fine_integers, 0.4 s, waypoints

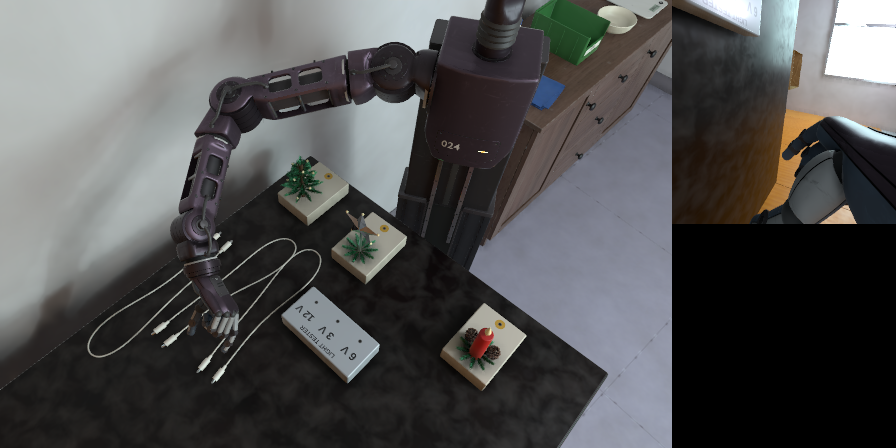R 568 -375 1183, 76 -16 -63, 18 98 -4, 40, tips 13 2 105, 13 74 105, 5 36 63, -9 34 56, -18 33 50. Base. Camera 856 -52 2071, -55 -16 -82, -28 96 0
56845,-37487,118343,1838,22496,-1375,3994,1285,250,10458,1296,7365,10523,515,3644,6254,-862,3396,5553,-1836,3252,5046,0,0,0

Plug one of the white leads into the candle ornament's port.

56809,-37658,109849,1648,22464,-1362,1656,1279,1900,10453,1293,6147,10530,484,3621,6288,-865,3405,5628,-1816,3243,5045,2,8,-2
